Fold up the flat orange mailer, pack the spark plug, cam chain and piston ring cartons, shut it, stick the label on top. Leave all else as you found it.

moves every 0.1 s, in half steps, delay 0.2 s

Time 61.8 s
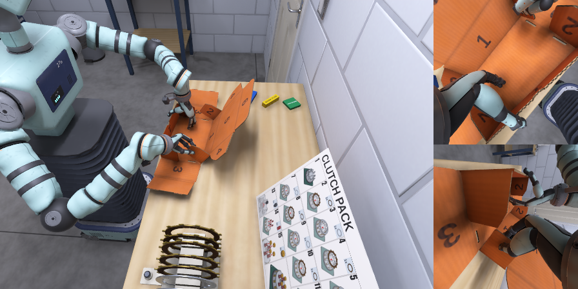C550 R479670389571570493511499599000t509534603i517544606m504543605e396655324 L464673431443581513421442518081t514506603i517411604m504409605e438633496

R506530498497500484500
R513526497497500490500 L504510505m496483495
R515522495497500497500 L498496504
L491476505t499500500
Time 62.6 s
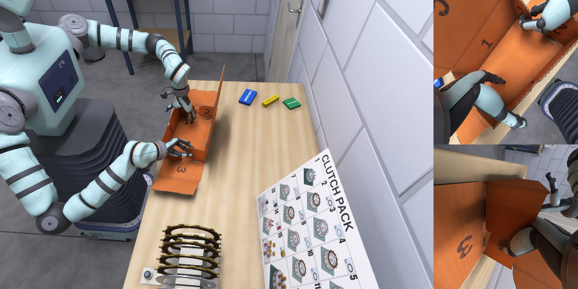C550 R478674389582557492511499599000t509534603i517544606m504543605e386663325 L462665432442580513422440518081t514507604i517411604m500393601e440628498

L493442519495514494500m502514502e500474524
L502470533488524489500t500497501e490508535
L509478545487530488500m500501500e484524546
L514476554487530485500t500493501i500504501m500500501e482524547
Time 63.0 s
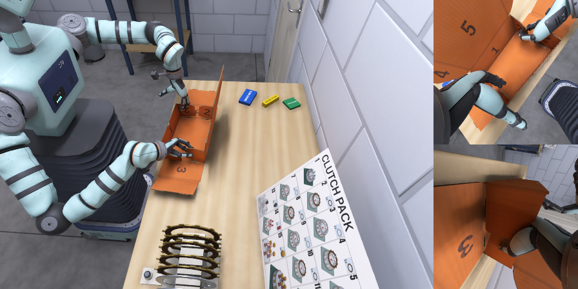C550 R478674389582557492511499599000t509534603i517544606m504544605e386663325 L460650435446583515421444525081t513507604i517414605m503413605e442617503

L517472559487530485500t499500500i500501500m500501500e479524552
L521472564487530485500t500496501i500501500m500503500e476524549
L522478568488530486500t500491502i500504501m500505500e472530548
L523486573488530486500t500502500i501499500m500501500
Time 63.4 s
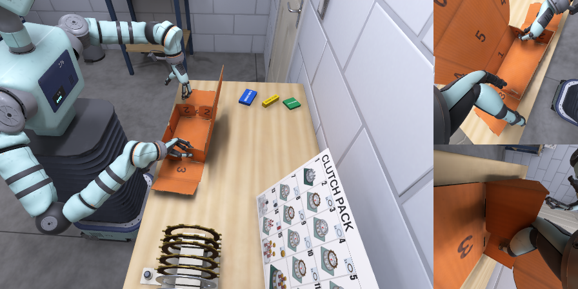C550 R478674389582557492511499599000t509534603i517544606m504543605e386663325 L463645448459590516424457548075t512504605i517417606m503414606e437623514

L521500574487530485500
L521512574487532485500i500497499
L520520572487532485500e460562524
L520524572487530485500e461562515
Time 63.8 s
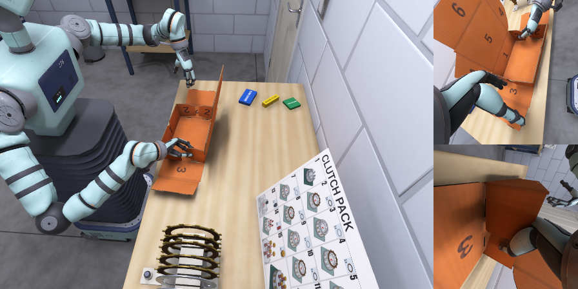C550 R478674389582557492511499599000t509534603i517544606m504543605e386663325 L469644464474596514433472569074t512504605i518417606m503416606e430630524

L519528571488530486500e459556511
L517532569490530485500e463552506
L516536568489530484500e464548502
L513538565487530485500e469542498
